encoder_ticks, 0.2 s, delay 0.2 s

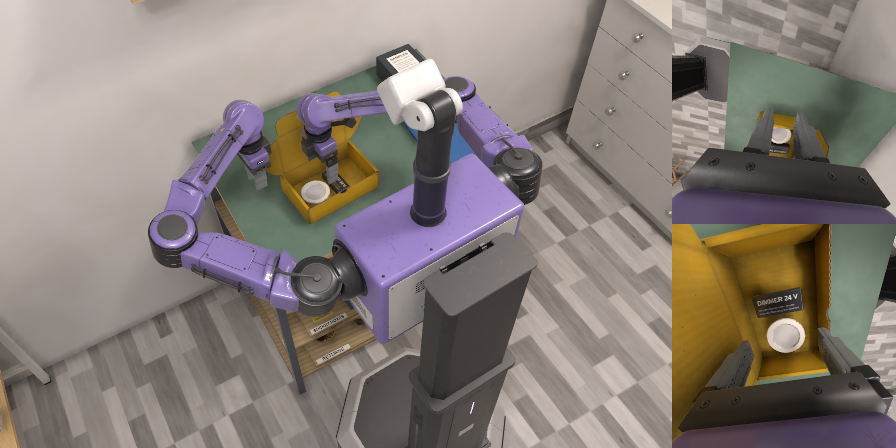R joints 83 17 92 82 -62 -108 7, 522 -11 110, 0 0 -100, -100 -4 0, 91. L joints 106 46 80 103 -45 -109 3, 500 179 208, 1 0 -100, 100 4 1, 30. Torso joints 744. Base. Camera -555 497 1475, 53 -26 -81, -51 -86 -6
2995,2243,3095,2984,1343,820,2129,91,3250,2577,2963,3216,1541,810,2077,30,744,0,0,2048

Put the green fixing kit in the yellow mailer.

3016,2393,3092,3091,1375,810,2226,91,3250,2577,2963,3216,1540,810,2077,30,744,0,0,2048
